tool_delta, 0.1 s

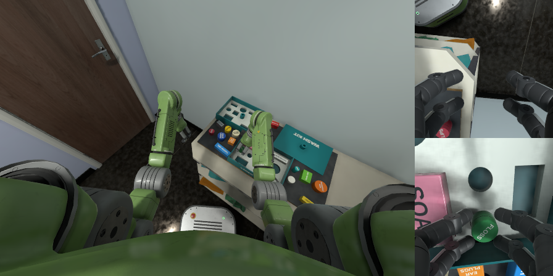R 207 726 373, -12 99 -5, -60 -11 -80, 24, tips 18 -20 147, 18 20 147, -18 19 146, -18 -20 147. L -150 641 411, -1 100 -1, -85 0 52, 48, tips 18 33 147, 18 -32 146, -18 -32 146, -18 32 146. Base. Camera 781, 0 85 52, 100 0 0

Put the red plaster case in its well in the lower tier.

R500500496500500500499t500500500i500500500m500501500r500500500 L459460509501499498501t500500500i500499500m500500500r500500500 B500500500
